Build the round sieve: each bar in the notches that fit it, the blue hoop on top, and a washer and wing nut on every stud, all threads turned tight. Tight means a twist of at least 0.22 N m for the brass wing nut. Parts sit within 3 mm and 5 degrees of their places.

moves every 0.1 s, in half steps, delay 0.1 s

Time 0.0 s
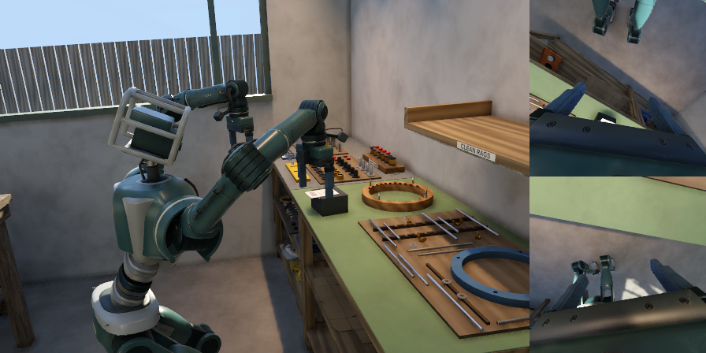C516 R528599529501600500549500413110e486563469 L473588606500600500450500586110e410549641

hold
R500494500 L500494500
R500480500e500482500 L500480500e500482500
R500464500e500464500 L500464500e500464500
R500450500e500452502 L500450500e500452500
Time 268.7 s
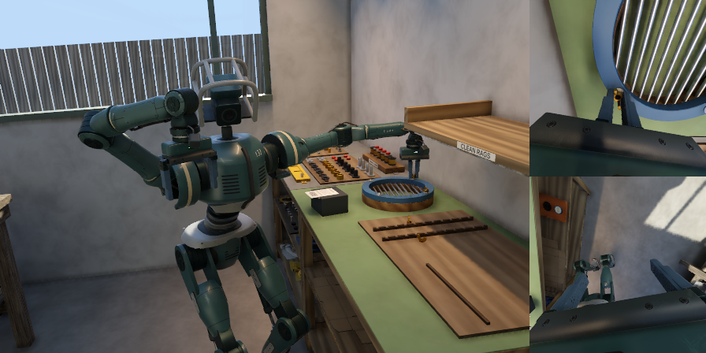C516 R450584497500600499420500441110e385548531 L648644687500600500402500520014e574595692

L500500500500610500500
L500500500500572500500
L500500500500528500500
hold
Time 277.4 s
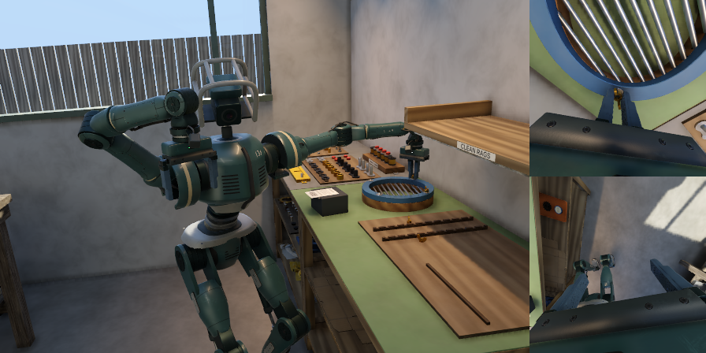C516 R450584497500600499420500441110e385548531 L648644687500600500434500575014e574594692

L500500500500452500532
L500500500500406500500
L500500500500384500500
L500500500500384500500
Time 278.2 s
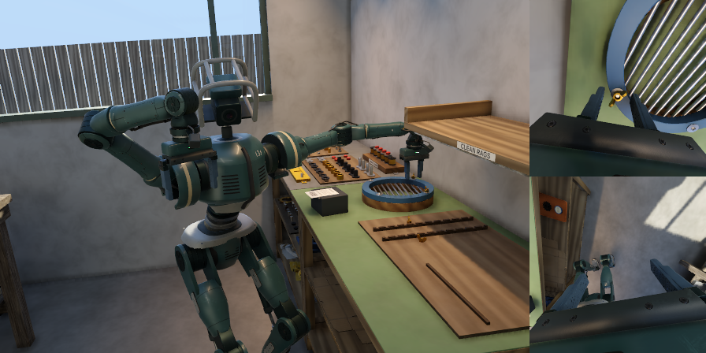C516 R450584497500600499420500441110e385548531 L648644687500600500405500470046e574594692

L500500500500382500500e498504502
L500500500500382500500
L500500498500384500500
L500500500500384500500
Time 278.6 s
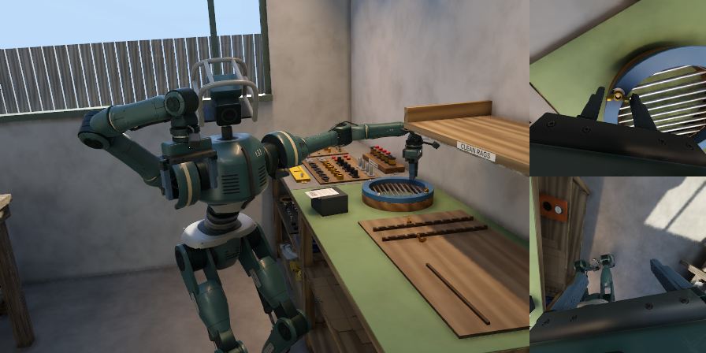C516 R450584497500600499420500441110e385548531 L648644687500600500458500409046e573594692

L500500500500384500500
L500500502500390500460
L500500500500428500460
L500500500500472500460
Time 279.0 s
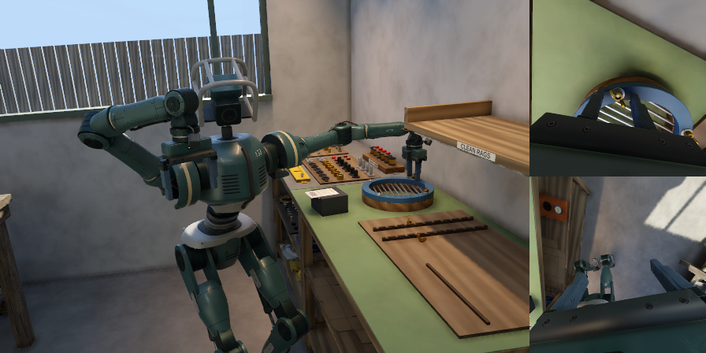C516 R450584497500600499420500441110e385548531 L648644687500600500537500407041e573594692

hold
L500500500500508500500
L500500500500542500500
L500500500500578500500
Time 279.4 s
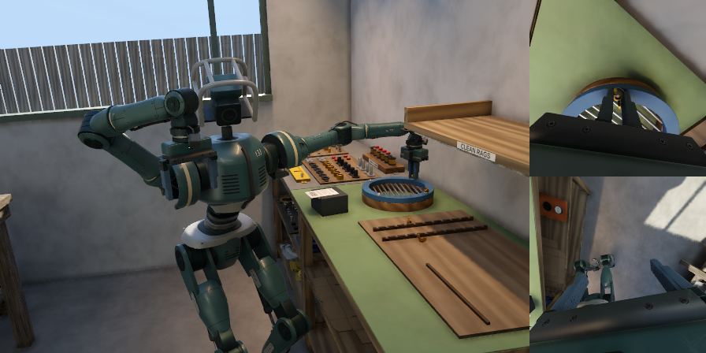C516 R450584497500600499420500441110e385548531 L648644687500600500547500412015e573594692

L500500500500598500500
L500500500502604500500
L500500500502604500500
L500500500500604500500
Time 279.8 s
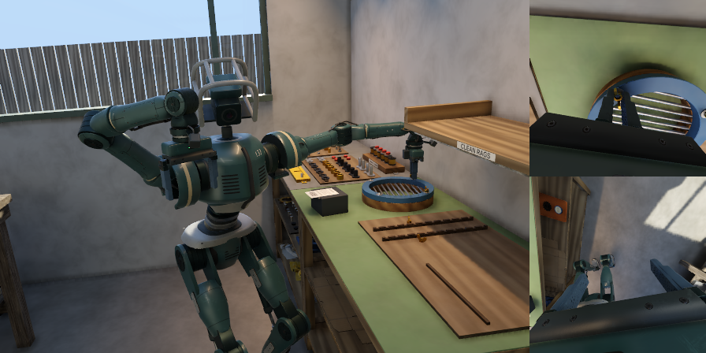C516 R450584497500600499420500441110e385548531 L648644687500600500486500401014e573594692

L500500500500604500500
L500500500500604500500
L500500500500604500500
L500500500500604500500
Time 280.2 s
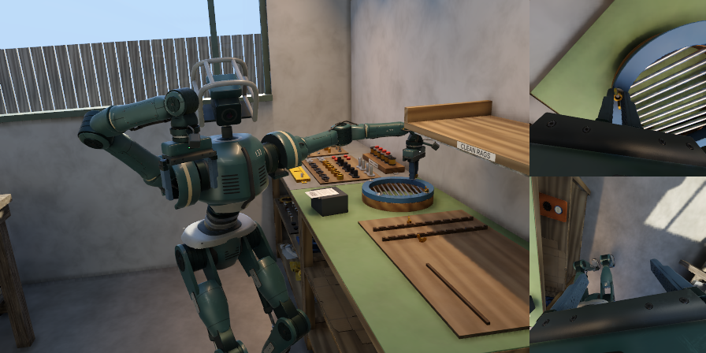C516 R450584497500600499420500441110e385548531 L648644687500600500423500436014e573594692

L500500500500604500500
L500500500500602500500
L500500500500604500500e502506500
L500500500500602500500
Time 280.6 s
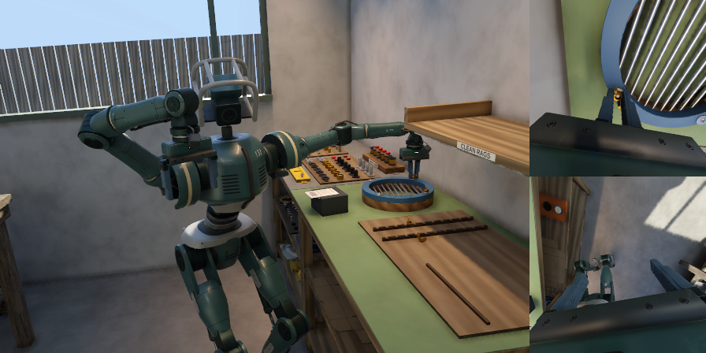C516 R450584497500600499420500441110e385548531 L648644687500600500400500504014e573593692

L500500500500588500500
L500500500500572500500
L500500500500560500500
L500500500500550500500
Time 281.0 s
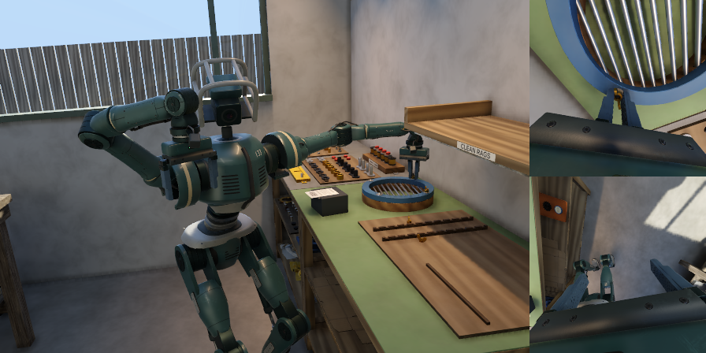C516 R450584497500600499420500441110e385548531 L648644687500600500422500562014e573594692

L500500500500530500500
L500500500500512500500
hold
hold
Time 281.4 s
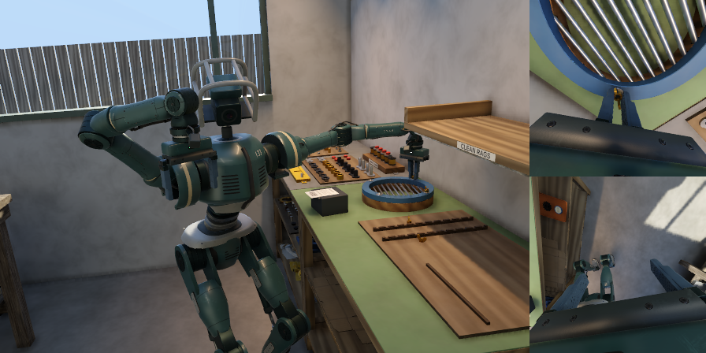C516 R450584497500600499420500441110e385548531 L648644687500600500438500579014e573594692

L500500500500514500500
L500500500500526500500
L500500500500532500500
L500500500500532500500
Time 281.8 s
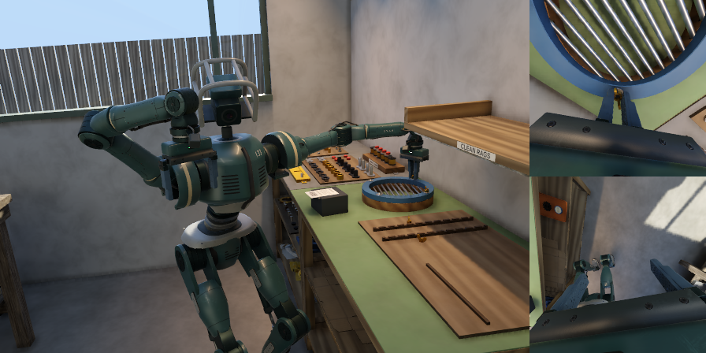C516 R450584497500600499420500441110e385548531 L648644687500600500445500584014e573594692

L500500500500522500500
hold
hold
L500500500500502500514
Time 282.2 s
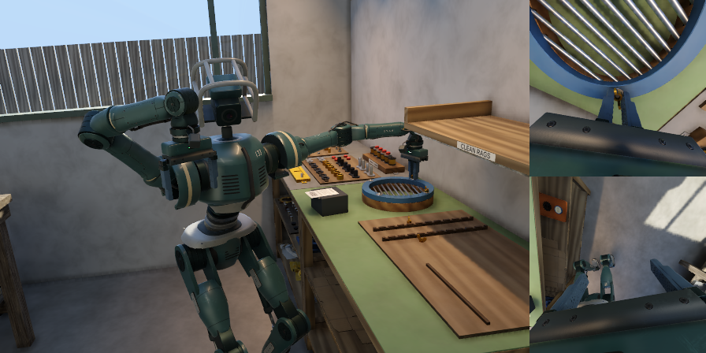C516 R450584497500600499420500441110e385548531 L648644687500600500457500590014e574594692

hold
hold
hold
hold
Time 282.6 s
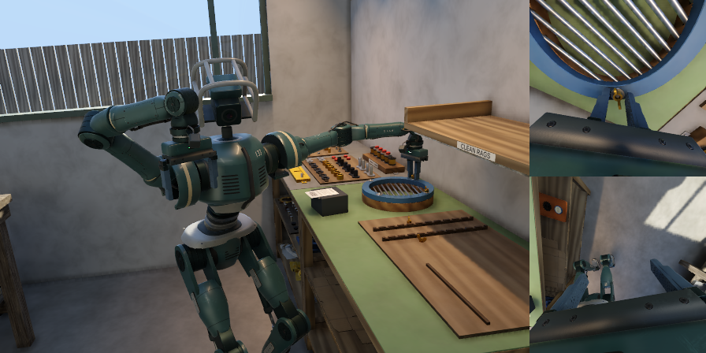C516 R450584497500600499420500441110e385548531 L648644687500600500458500591028e574594692

hold
L498480500
L496464500
L496468500
hold
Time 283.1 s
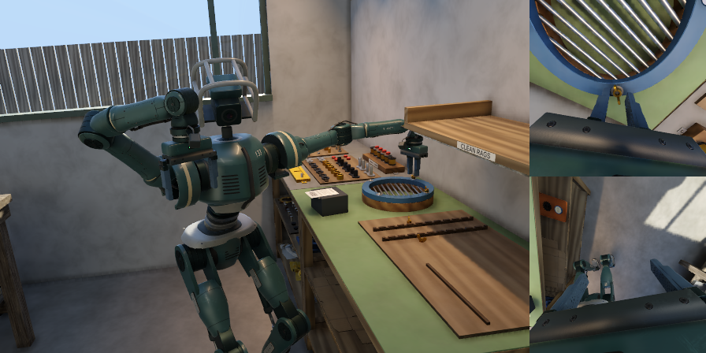C516 R450584497500600499420500441110e385548531 L648640687500600500458500591028e573594692

hold
hold
hold
L502500500e502512498
Le504516498
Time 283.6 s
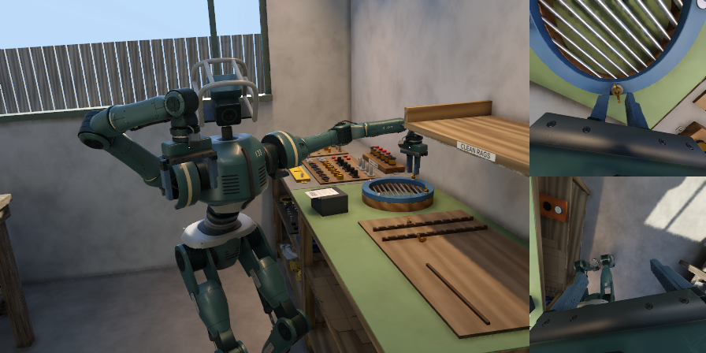C516 R450584497500600499420500441110e385548531 L647639687500600500458500591028e573594692

L502500498
Le504510502
hold
L500498498
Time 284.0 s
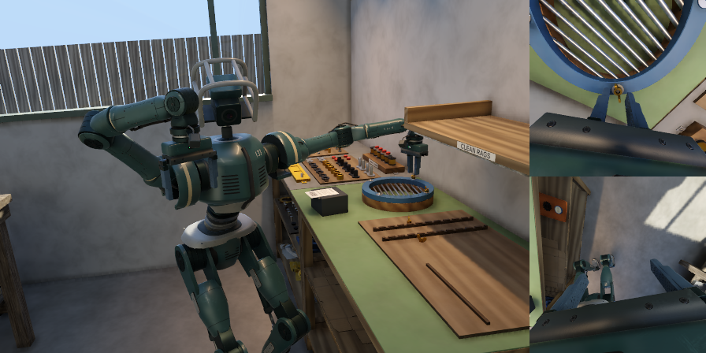C516 R450584497500600499420500441110e385548531 L648639687500600500458500591028e574596691

L500498500502500500500
L500498500e502504500
Le502506500
L500498500
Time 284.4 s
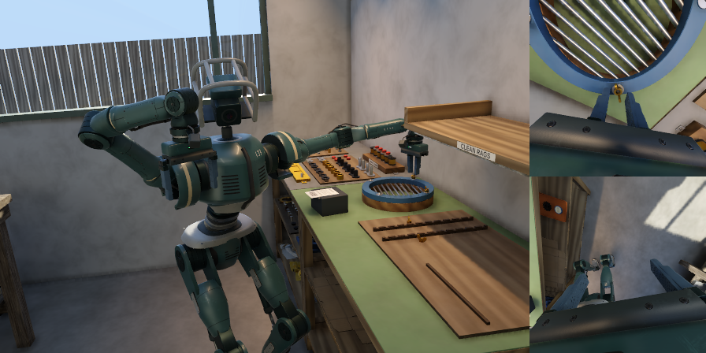C516 R450584497500600499419500441110e385548532 L648639687500600501458499591028e574597691

hold
Le502500502
Le502500502
L502498500e502502500
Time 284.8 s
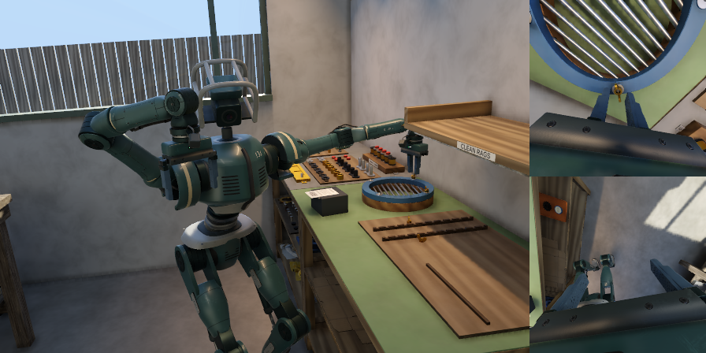C516 R450584497500600499420500441110e386548532 L648639687500600501458499591028e574598691

Le502502500
Le498502500
Le498502502
L500498500e500502502
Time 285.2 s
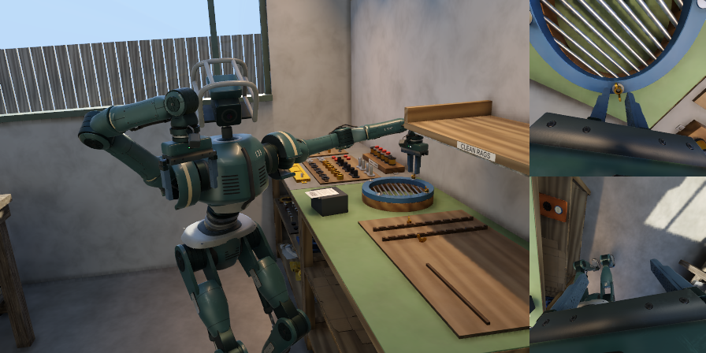C516 R450584497500600499420500441110e385548532 L648639687500600501458500591028e574598691

Le500502500
Le498502502
Le500500502
Le498502502
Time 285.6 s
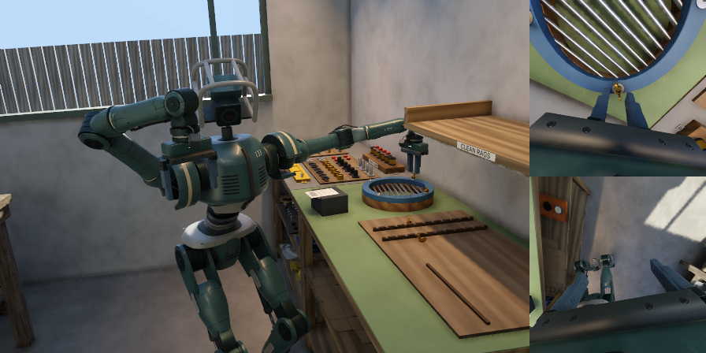C516 R450584497500600499420500441110e385548532 L648638687500600500458500591028e574598691

Le498502502
Le498502502
Le498502502
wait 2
L480488493500492500500
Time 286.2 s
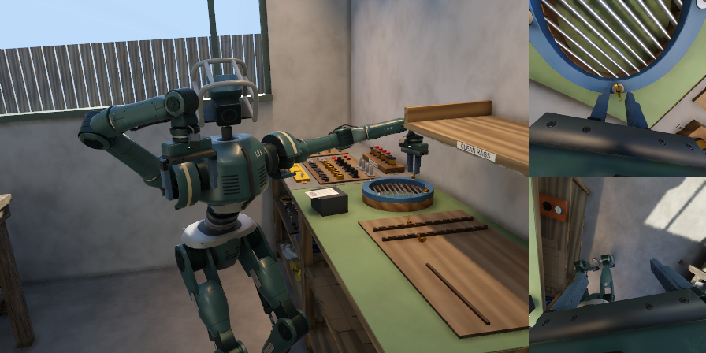C516 R450584497500600499420500441110e385548531 L648638687500600500458500591028e574598691

L457478483500484498500
L430482468500476498500
L413496453498470500500
L406506444498468502500e439474554
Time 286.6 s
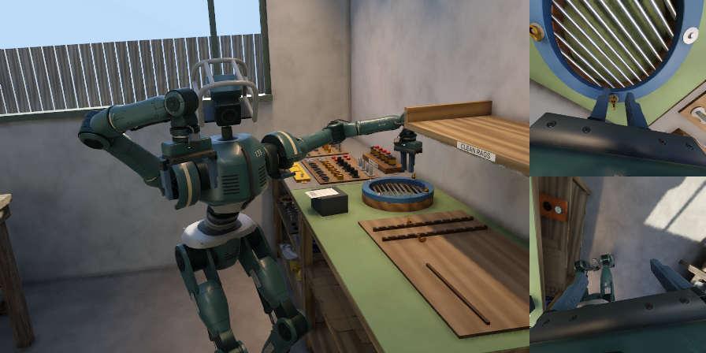C516 R450584497500600499420500441110e385548531 L638636683501600501447500585028e568593699

L406508440498466502500e447484543
L410510435498466502500e456486533
L412510431498466502500e469492522
L415510425498466502500
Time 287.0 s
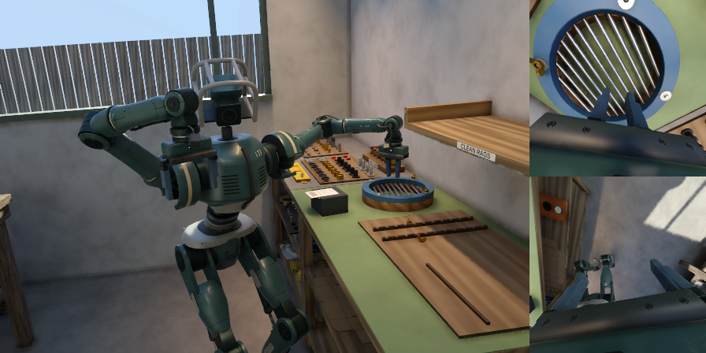C516 R450584497500600499420500441110e385548531 L619637670501600501428500570028e557589708

L421510421498466500500
L429510414498468500500
L434510410498468502500
L442510405498466502500
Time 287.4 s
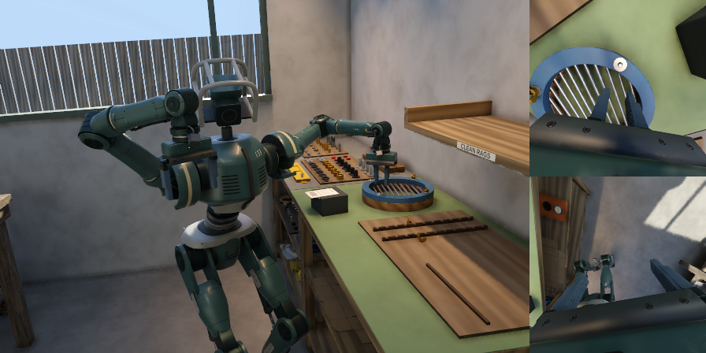C516 R450584497500600499420500441110e385548531 L604639653501600501414500551028e554587710

L450510401498466502500
L462510398498466502500
L471512394498466502500
L483512393500466500500
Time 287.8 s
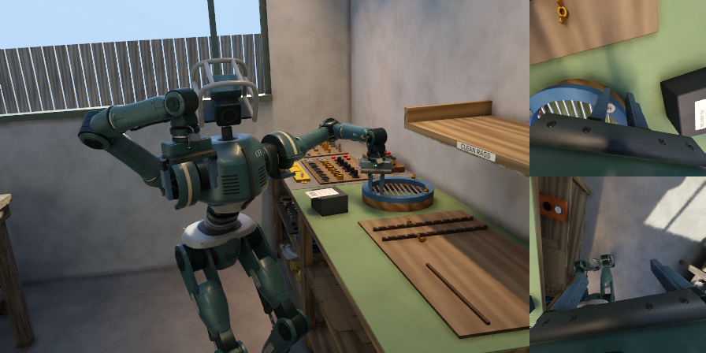C516 R450584497500600499420500441110e385548532 L595642633500600500404500529028e564591702

L491512392500468500500
L501512392498466500500
L511512393498466500500
L519512393500466500500e545542391
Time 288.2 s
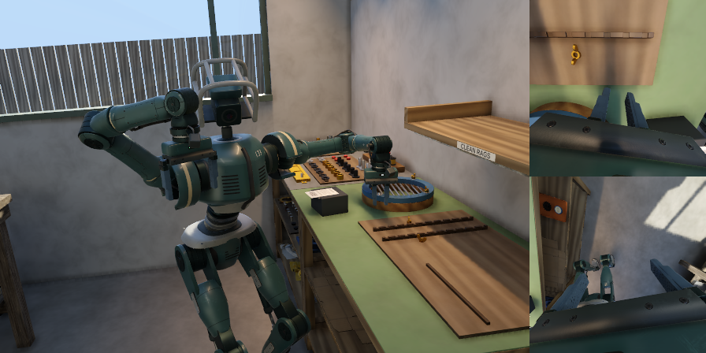C516 R450584497500600499420500441110e385548532 L594644611500600500400500506028e578602685

L525514394500468500500
L534512398500468500500
L538512399500468500500
L544512401500468498500
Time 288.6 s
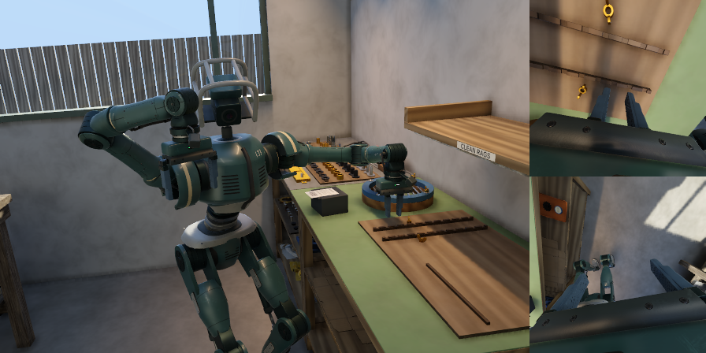C516 R450584497500600499420500441110e385548532 L601646589500600501402500483028e586610662

L548514403500468498500
L549512413498470498500
L545510425498472498500
L537508446498480498500
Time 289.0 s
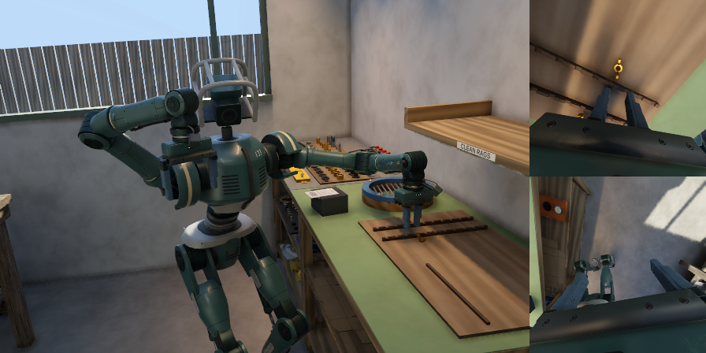C516 R450584497500600499420500441110e385548532 L610649570500600501408500461028e587612640

L524506464500488498500
L513502483500494498500
L506502494
hold
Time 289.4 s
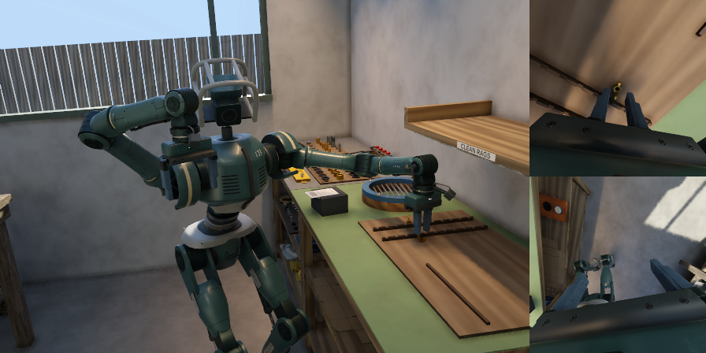C516 R450584497500600499420500441110e385548532 L614650563500600501411501454028e586611630

hold
hold
L502510502498500502500
L502522502
L502528502
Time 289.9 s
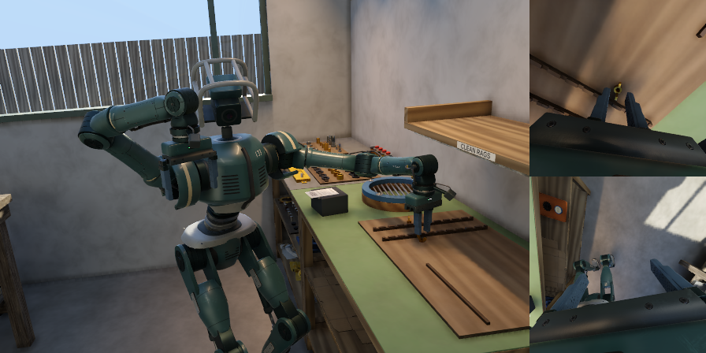C516 R450584497500600499420500441110e385548531 L615650563500600500411500454028e586612630

L500528502500502500500
L500522500
L500518500
L500512500
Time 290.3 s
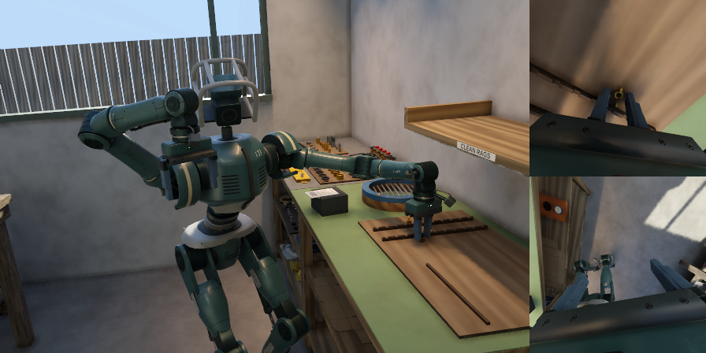C516 R450584497500600499420500441110e385548531 L615656564500600500411500454028e586614631

hold
hold
L500498500500500500472
hold
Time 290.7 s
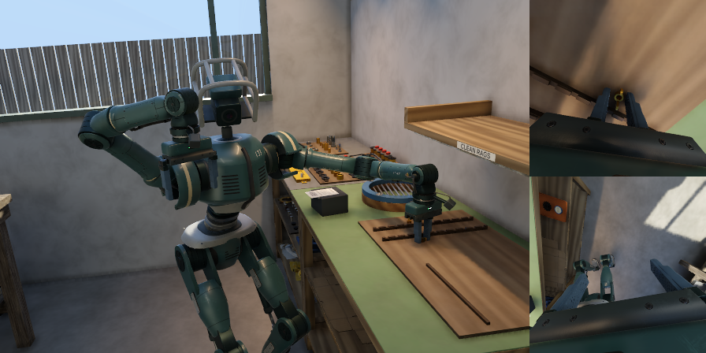C516 R450584497500600499420500441110e385548531 L615657564500600500411500455028e586615631

hold
hold
hold
hold
L498480504500498500500
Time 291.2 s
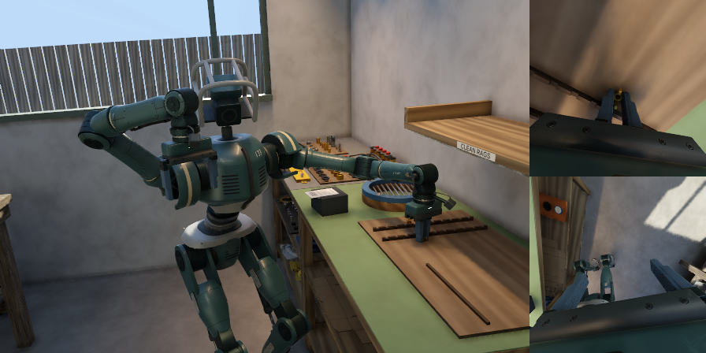C516 R450584497500600499420500441110e385548531 L615657564500600500411500455015e586614631

L495464510500492500500
L484466529500482500500
L473486548500470502500
L464498568500458502500
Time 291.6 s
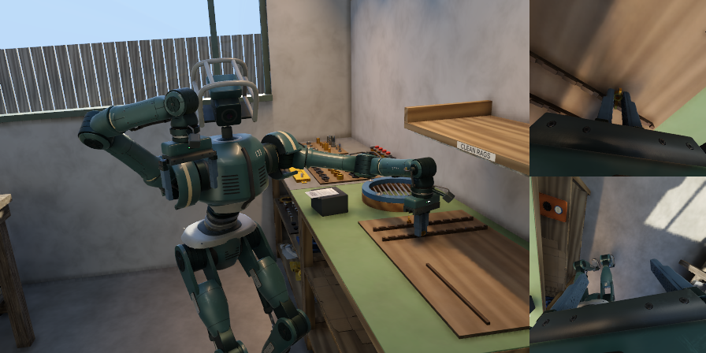C516 R450584497500600499420500441110e385548531 L613652566500600500414500449015e586613634

L459500585500448502500
L458498597500442502500
L460498605502440502500
L465498608502438502500
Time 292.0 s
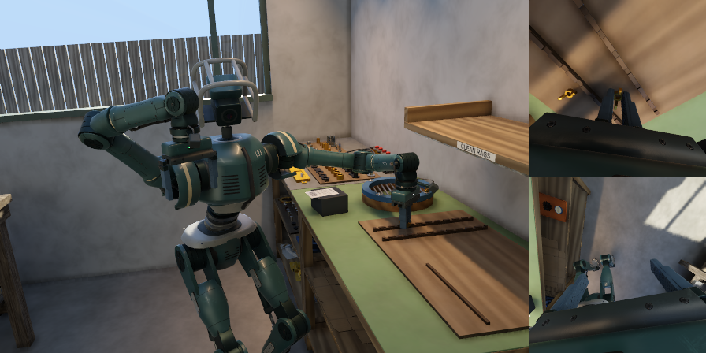C516 R450584497500600499420500441110e385548531 L605652582500600499436499423015e587614653

L471496610502438502500
L477486610500438502500
L483476609500440502500
L489470611500440502500
